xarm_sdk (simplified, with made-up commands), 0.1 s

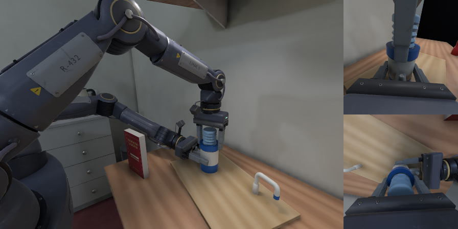R 615 -173 116, 0 0 -100, -21 98 0, 69. L 613 -173 59, 25 -95 -16, -97 -26 0, 64. Base. Camera 195 -509 387, 58 77 -29, 79 -61 -5
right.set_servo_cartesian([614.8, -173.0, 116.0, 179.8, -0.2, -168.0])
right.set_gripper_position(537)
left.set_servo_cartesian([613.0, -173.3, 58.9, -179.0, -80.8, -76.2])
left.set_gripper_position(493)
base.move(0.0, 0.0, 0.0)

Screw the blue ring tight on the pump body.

right.set_servo_cartesian([615.2, -173.6, 116.2, 179.7, -0.1, -170.9])
right.set_gripper_position(495)
left.set_servo_cartesian([615.6, -173.2, 59.1, -178.4, -81.1, -73.8])
left.set_gripper_position(416)
